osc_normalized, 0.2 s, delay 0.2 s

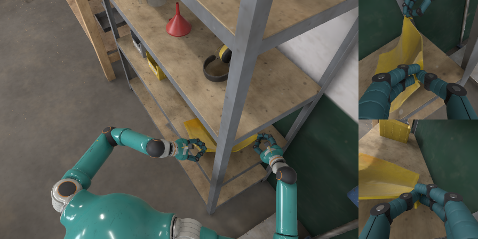R 623 -451 680, 82 41 -40, 55 -74 39, 0, tips 0 -5 143, 12 2 144, -12 8 146. L 506 -215 678, 42 -71 -56, -90 -25 -36, 0, tips 0 5 143, 12 -5 144, -12 -10 146. Camera -5 -294 1737, 51 17 -84, 26 -97 -4

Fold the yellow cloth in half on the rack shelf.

[-0.017, -0.014, 0.010, 0.005, -0.013, 0.001, 1.00, 0.000, 0.000, 0.000, 0.000, 0.000, 0.000, 0.000, 0.000, 0.000, -0.017, -0.010, 0.012, -0.013, -0.002, -0.001, 1.00, 0.000, 0.000, 0.000, 0.000, 0.000, 0.000, 0.000, 0.000, 0.000]
